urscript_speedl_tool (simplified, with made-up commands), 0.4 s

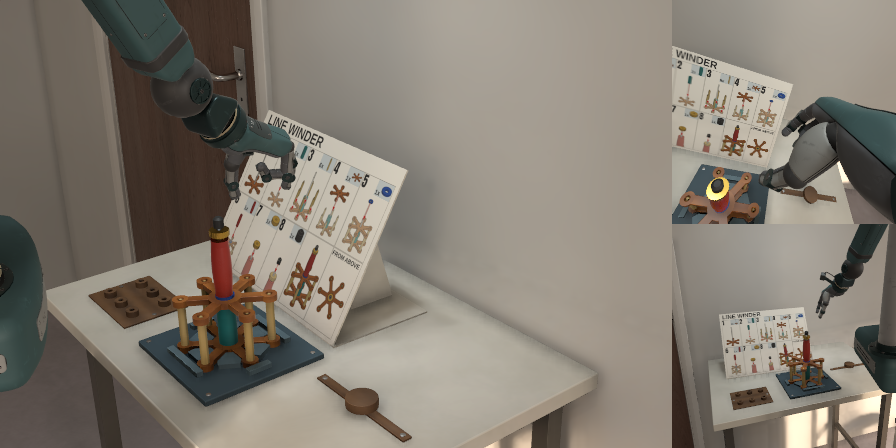R -121 485 1256, -12 92 37, 94 -1 34, 40, tips 15 9 125, 16 84 125, 7 44 74. Camera 1538, -1 40 92, 100 3 0

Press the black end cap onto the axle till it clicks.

speedl(in_tool([-0.060, 0.069, -0.058, -0.18, 0.26, 0.41]), a=5)
rq_move(150)
set_thumb([0.000, 0.000, 0.000])
set_index([0.000, 0.000, 0.000])
set_middle([0.000, 0.000, 0.000])
